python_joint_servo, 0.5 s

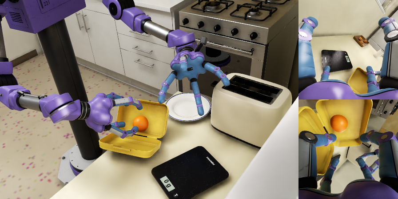R joints 17 28 84 106 -94 -13, 658 -267 134, 36 74 -56, 61 27 75, 93, tips 0 -57 179, 56 0 179, 0 56 179, -56 0 179. L joints 56 -16 28 87 -50 90, 874 -174 250, 53 -84 -15, -13 -26 96, 195, tips 0 110 179, 110 0 179, 0 -110 179, -110 0 179. Camera 1239 -896 832, -49 64 -60, 84 54 -11
right.servo_j([0.299, 0.485, 1.470, 1.853, -1.642, -0.229])
right.gripper.move(0.093)
right.move_thumb(0.000, -0.057, 0.179)
right.move_index(0.056, 0.000, 0.179)
right.move_middle(0.000, 0.056, 0.179)
right.move_ring(-0.056, 0.000, 0.179)
left.servo_j([0.971, -0.285, 0.482, 1.518, -0.876, 1.569])
left.gripper.move(0.195)
left.move_thumb(0.000, 0.110, 0.179)
left.move_index(0.110, 0.000, 0.179)
left.move_middle(0.000, -0.110, 0.179)
left.move_ring(-0.110, 0.000, 0.179)

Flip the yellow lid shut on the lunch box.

right.servo_j([0.306, 0.445, 1.448, 1.819, -1.682, -0.254])
right.move_index(0.057, 0.000, 0.179)
right.move_middle(0.000, 0.057, 0.179)
right.move_ring(-0.057, 0.000, 0.179)
left.servo_j([0.971, -0.285, 0.483, 1.518, -0.877, 1.570])
